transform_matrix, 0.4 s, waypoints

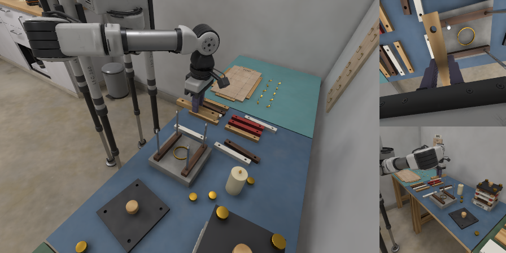R 628 32 216, 0 0 -100, 31 -95 0, 21. Base. Camera 985 -347 613, -52 51 -69, 66 75 6
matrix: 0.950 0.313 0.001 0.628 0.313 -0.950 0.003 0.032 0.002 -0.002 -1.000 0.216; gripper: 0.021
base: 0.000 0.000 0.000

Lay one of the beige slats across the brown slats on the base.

matrix: 0.952 0.305 0.001 0.628 0.305 -0.952 0.002 0.009 0.002 -0.002 -1.000 0.213; gripper: 0.013
